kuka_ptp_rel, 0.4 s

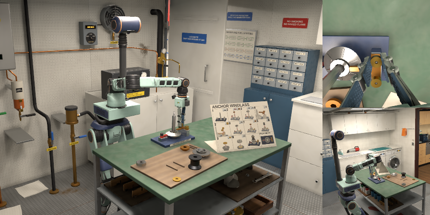R joints 22 75 88 104 103 -85 -112, 452 244 955, 1 0 -100, -24 97 -1, 23. Torso joints 393. Base. Camera 1873 -1194 1640, -72 64 -28, 66 75 3

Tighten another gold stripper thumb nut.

PTP_REL {A1 -0.29, A2 -4.12, A3 -3.25, A4 -0.26, A5 3.66, A6 3.75, A7 44.81}
GRIP(0.1)
